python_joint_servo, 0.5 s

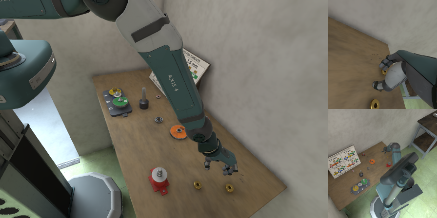R joints 23 72 78 -7 0, 672 -239 63, 0 0 -100, 92 -39 0, 47, tips 15 16 124, 24 78 125, 7 78 125. Torso joints 865. Base. Camera 373 -461 571, 24 73 -64, 97 -25 8
arm.servo_j([0.396, 1.253, 1.366, -0.122, 0.004])
arm.gripper.move(0.047)
arm.move_thumb(0.015, 0.016, 0.124)
arm.move_index(0.024, 0.078, 0.125)
arm.move_middle(0.007, 0.078, 0.125)
torso.move(0.865)
base.move(0.000, 0.000, 0.000)

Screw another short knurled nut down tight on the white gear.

arm.servo_j([0.438, 1.431, 1.001, 0.063, 0.000])
arm.move_index(0.025, 0.078, 0.125)
arm.move_middle(0.006, 0.077, 0.125)
